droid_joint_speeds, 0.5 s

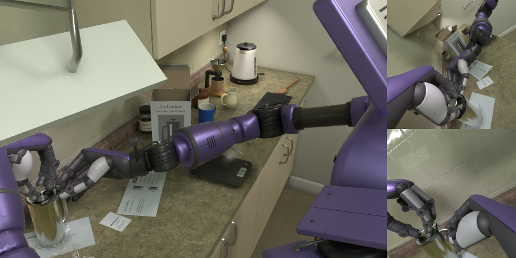R joints 71 1 -81 78 6 -41 139, 883 356 133, 21 90 -39, 98 -21 4, 0, tips 26 70 217, 36 92 220, 7 99 218, -22 93 212, -48 95 191. L joints 73 43 -39 74 92 -91 -45, 865 427 205, 5 -4 -100, -36 93 -5, 23, tips 26 -57 217, 42 -105 220, 10 -106 219, -18 -75 98, -40 -73 89. Torso joints 466. Camera 32 824 875, 51 -70 -50, -81 -59 1

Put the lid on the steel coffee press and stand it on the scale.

[0.00, 0.00, 0.00, 0.00, 0.00, 0.00, 0.00, 1.00, 0.000, 0.000, 0.000, 0.000, 0.000, 0.000, 0.000, 0.000, 0.000, 0.000, 0.000, 0.000, 0.000, 0.000, 0.000, 0.14, -0.01, -0.03, -0.05, 0.04, -0.08, 0.04, 0.69, 0.002, 0.025, 0.002, -0.001, -0.033, 0.002, 0.002, -0.034, 0.002, 0.001, 0.004, 0.017, 0.000, 0.004, 0.011, 0.002]
